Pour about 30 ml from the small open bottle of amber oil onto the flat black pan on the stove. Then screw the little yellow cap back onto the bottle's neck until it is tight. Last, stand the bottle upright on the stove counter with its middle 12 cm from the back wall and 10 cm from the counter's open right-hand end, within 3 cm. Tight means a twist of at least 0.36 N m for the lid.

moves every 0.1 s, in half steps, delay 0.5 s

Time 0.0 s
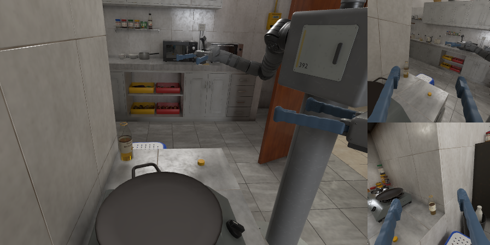C524 R502538540435507425424498566124e623555568 L562541367442507581582502558124e674572326

hold
R498500499
R493502496497500501500
R484504492496502504500e493508496
R471506486492504507500e487514494
R457510479488508510500e482520491
R443512471486510511500e473526487
R432518466483512512500e466532483
R422522459480516513500e461536480
R412528452479520512500e456538476
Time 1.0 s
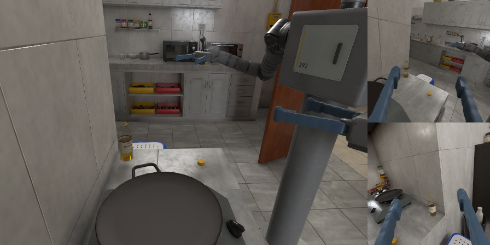C524 R500538539434505425425498566124e622556568 L562541367442507581581502558124e674572326

R406534446479522507500e451540473
R400542441478526504500e446540469
R400548436478528500500e443540467
R401556430480530495500e442538464
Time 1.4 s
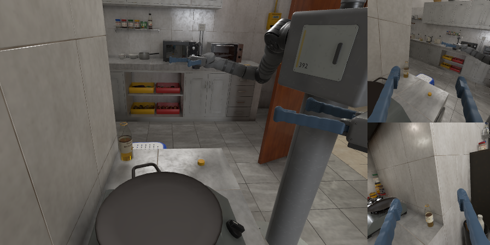C524 R492540535431495428428499570124e617560566 L562541367442507581581502558124e674572326

R405562426486532488500e441536462
R412570420488532483500e441532462
R424576415493530479500e441528462
R434586409497528474500e441524462
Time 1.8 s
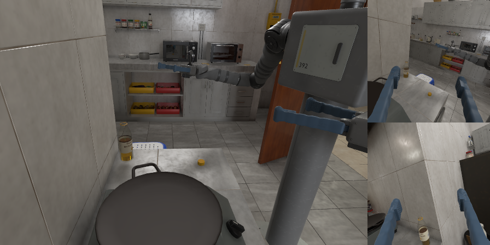C524 R473547524422481441439506579124e609567561 L562541367442507581581502558124e674572326

R446590402504524469500e441522462
R460592397508522466500e441516462
R475596394513516464500e441512466
R490596394518510464500e445508468
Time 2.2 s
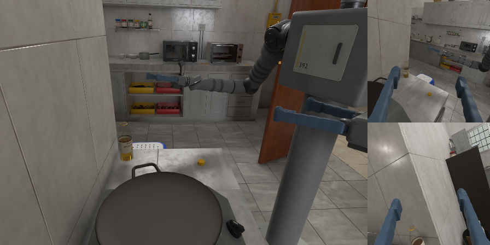C524 R457558511411481458455518587124e598574554 L562541367442507581581502558124e674572326

R502590398522506464500e446504469
R513584403524502465500
R520576411525500468500
R522568424525498472500
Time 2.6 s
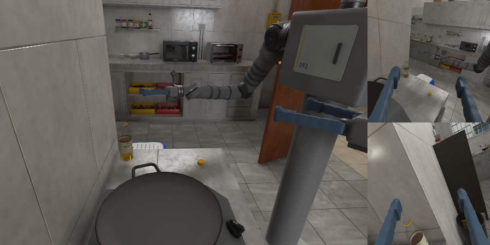C524 R447573494404498472472523593124e588579546 L562541367442507581581502558124e674572326

R526558435523496476500
R524548447521496479500
R523536458517496484500e472494488
R517526470513496487500
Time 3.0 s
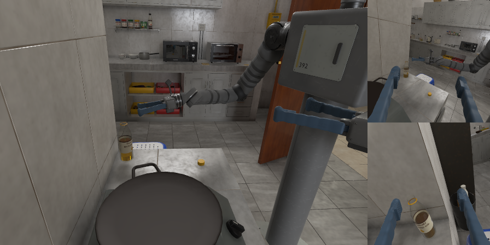C524 R448589476405521477480515597124e578581540 L562541367442507581581502558124e674572326

R511516483
R504508491504498496500
hold
hold
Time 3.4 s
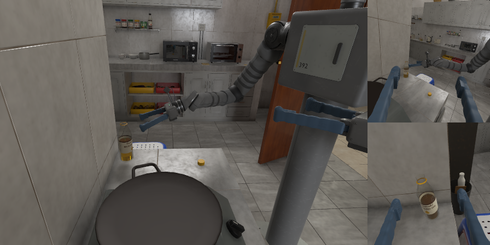C524 R452599464409537480480504598124e572581535 L562541367442507581581502558124e674572326

hold
R487508498
R470520496
R450532493
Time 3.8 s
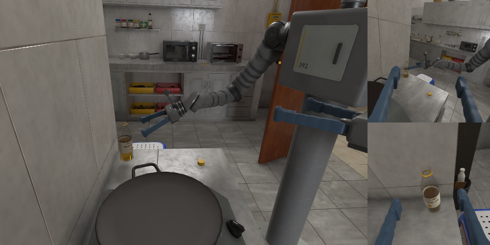C524 R454602461411542480478500598124e569580534 L562541367442507581581502558124e674572326

R438540489
R432542488
R434540489
R436534488
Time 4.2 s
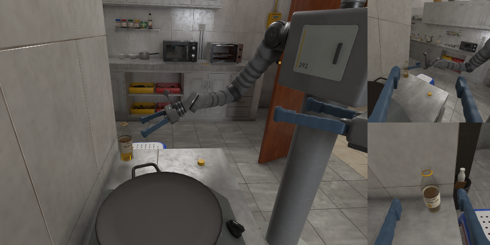C524 R453603461412542480478500598124e569580534 L562541367442507581581502558124e674572326

R444530487
R453522490
R466516492
R482508496
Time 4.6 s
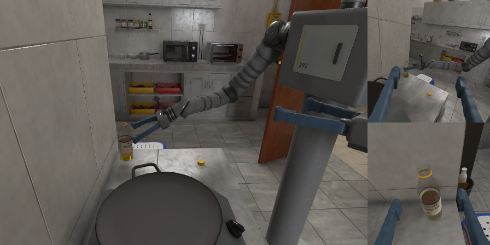C524 R442609459412542480478500598124e563580529 L562541367442507581581502558124e674572326

R492504498
hold
hold
hold
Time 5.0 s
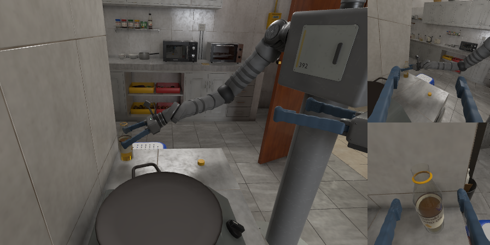C524 R433614458412542480478500598124e556579522 L562541367442507581581502558124e674572326

R500500500500500500460
R500500500500500500460
R500500500500500500460
hold
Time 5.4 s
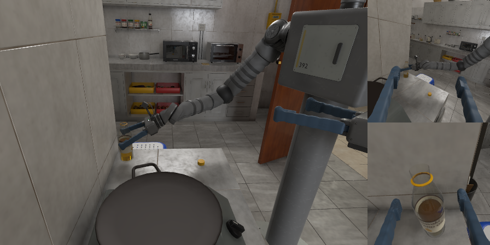C524 R430615457412542480478500598124e554578520 L562541367442507581581502558124e674572326

hold
R500500500500500500460
R500500500500500500463
hold
